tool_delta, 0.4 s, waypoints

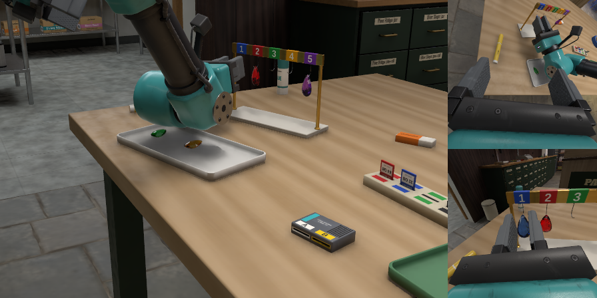R 13 203 998, 56 -9 83, 82 -10 -56, 21. L -266 105 999, 87 47 16, 33 -32 -89, 94. Camera 1103, 0 34 94, 100 0 0

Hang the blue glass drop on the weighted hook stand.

R500500500500500501515
